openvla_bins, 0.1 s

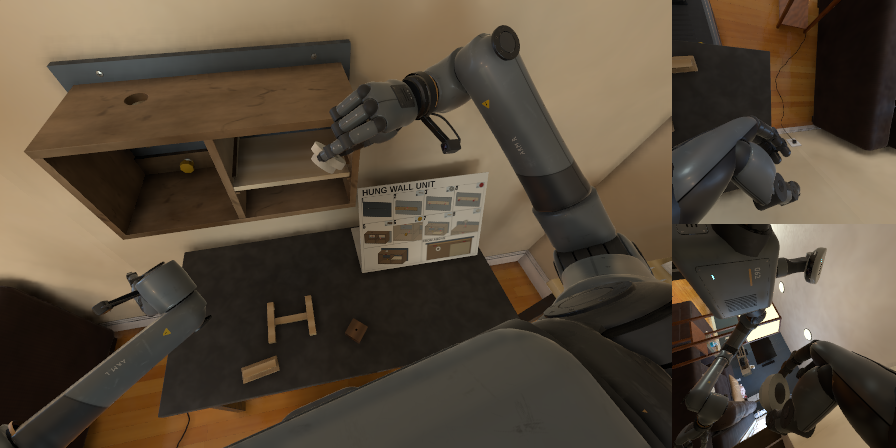R -6 -108 401, -84 42 34, -30 15 -94, 30, tips 17 14 124, 26 76 125, 6 45 64, -14 43 56. L -460 143 642, -79 -31 53, -5 -83 -56, 36, tips 17 -20 124, 26 -73 124, 6 -73 124, -13 -40 67. Base. Head -21 54. Camera 867, 0 -59 -80

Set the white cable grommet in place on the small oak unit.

113 119 121 129 127 124 39 128 128 128 128 128 128 128 128 128 128 128 128 128 128 128 128 128 128 96 128 128 128 128 128 128 128 128 128 128 128 128 128 128 128 128 128
